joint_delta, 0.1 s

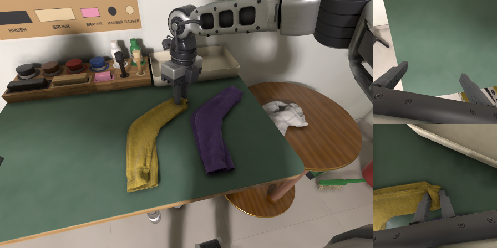R joints 100 22 -113 72 -69 73 12, 529 -113 795, -5 9 -100, 53 -85 -10, 20. L joints 103 82 -91 127 -87 85 -158, 369 304 889, 23 -10 -97, -40 -91 0, 110. Torso joints 278. Base. Head -15 48. Camera 116 -20 1149, 65 -17 -74, -26 -97 0

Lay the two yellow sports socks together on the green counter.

R498500498507497495501497 L500499500499500500500500 B500500500 E500500
